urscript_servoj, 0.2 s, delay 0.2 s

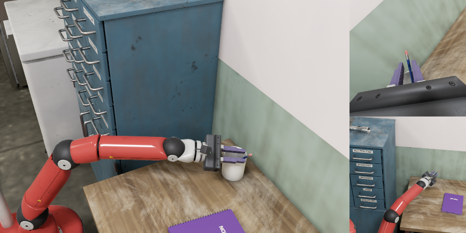R joints 30 26 2 64 11 7 18, 735 -361 122, 89 -45 -12, -44 -75 -50, 21. Torso joints 110. Camera 168 -1013 897, 36 72 -59, 90 -44 1
servoj([0.5229, 0.4483, 0.0345, 1.1185, 0.1911, 0.1226, 0.3167])
rq_move(205)
set_torso([0.110])

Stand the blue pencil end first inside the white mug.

servoj([0.5307, 0.4068, 0.0431, 1.1674, 0.1934, 0.1162, 0.3125])
rq_move(158)
